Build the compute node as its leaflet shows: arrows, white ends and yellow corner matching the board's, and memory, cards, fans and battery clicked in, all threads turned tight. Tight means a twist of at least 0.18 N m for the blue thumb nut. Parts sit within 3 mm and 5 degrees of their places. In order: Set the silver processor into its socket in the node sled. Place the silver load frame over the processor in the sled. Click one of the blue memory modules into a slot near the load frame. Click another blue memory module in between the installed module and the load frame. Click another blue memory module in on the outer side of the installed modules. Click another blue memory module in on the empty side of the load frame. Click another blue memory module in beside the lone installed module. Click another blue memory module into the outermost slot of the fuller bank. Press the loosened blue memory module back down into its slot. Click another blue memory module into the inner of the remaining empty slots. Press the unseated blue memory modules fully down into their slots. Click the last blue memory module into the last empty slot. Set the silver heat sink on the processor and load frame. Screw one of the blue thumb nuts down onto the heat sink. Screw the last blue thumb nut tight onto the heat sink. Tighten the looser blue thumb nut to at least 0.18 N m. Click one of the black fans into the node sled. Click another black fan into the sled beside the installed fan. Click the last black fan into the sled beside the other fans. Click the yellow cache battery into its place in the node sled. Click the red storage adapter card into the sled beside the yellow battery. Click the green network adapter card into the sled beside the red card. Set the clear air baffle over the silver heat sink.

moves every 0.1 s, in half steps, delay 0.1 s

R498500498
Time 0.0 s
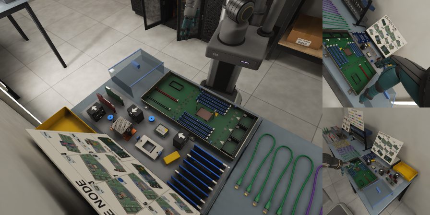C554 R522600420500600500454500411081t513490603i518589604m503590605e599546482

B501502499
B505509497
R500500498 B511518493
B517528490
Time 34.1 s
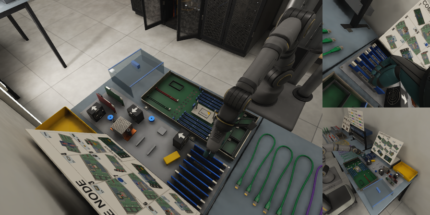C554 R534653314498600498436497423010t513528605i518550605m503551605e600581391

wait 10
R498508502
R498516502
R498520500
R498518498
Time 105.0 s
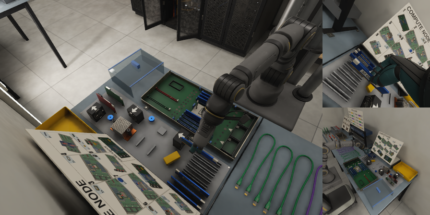C554 R521635314495600501435497424001t513532604i518545605m503546605e599583384

R519514635508500503500
R519518629508502503500
R515536611508502503500
R510554587
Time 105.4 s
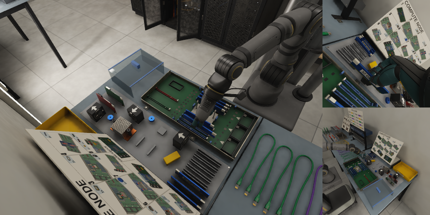C554 R525637335492600505435498424001t513532604i518545605m503546605e610579397

R506562552
R503554524502500500500
R501536506
hold
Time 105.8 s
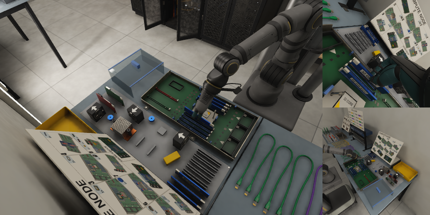C554 R527647349491599507435500424001t513532604i518545605m503546605e613579401

hold
hold
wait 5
R496506498502500502500
R494512497504500502500
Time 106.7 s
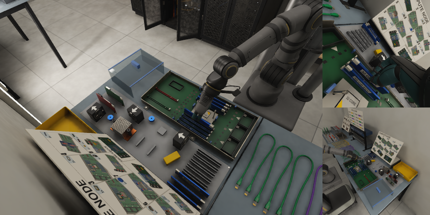C554 R527649350491599508435500424001t513532604i518545605m503546605e613579400

R494514497504500502500
R496512498
R498510500500496502500
R498508500500494500500
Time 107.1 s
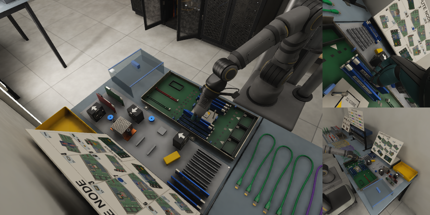C554 R526651349490599510435501424001t513532604i518545605m503546605e612579399

R498506500500502500500
R498504498500512500500
R500504498500508500500
R500502500500500500500
